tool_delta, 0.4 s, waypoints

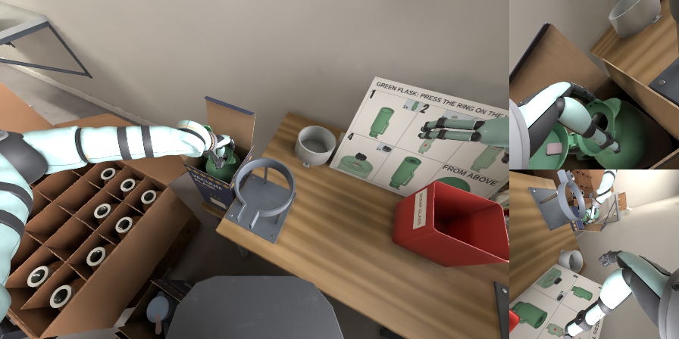R 373 261 211, 24 87 44, -88 0 47, 81, tips 13 -24 95, 18 103 95, 3 103 97. L -99 513 374, 0 100 0, -46 0 -89, 70, tips 14 10 103, 19 -70 106, 4 -75 106. Base. Head 0 45. Camera 567, 0 85 53, 100 0 0

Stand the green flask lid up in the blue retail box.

R500500500t500500501i500499501m500501499 L501500547500500500485t501459502i498527494m500518497 B500500500
